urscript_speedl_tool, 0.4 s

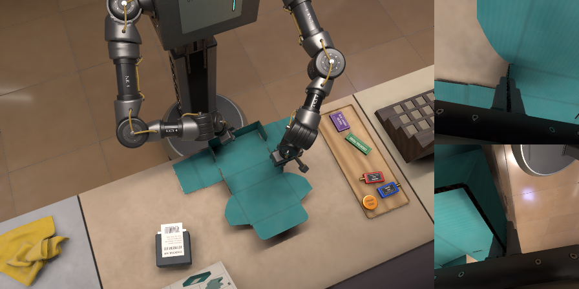R 69 1363 624, 39 90 16, -40 1 92, 3. L 263 1333 494, 0 100 1, -92 1 -40, 3. Base. Camera 2251, 1 92 40, 100 -1 0

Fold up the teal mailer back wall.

speedl(in_tool([0.000, -0.022, 0.001, 0.00, 0.00, 0.00]), a=5) # right
rq_move(255) # right
speedl(in_tool([-0.046, -0.001, -0.011, -0.01, 0.57, 0.02]), a=5) # left
rq_move(255) # left
set_base([0.000, 0.000, 0.000])
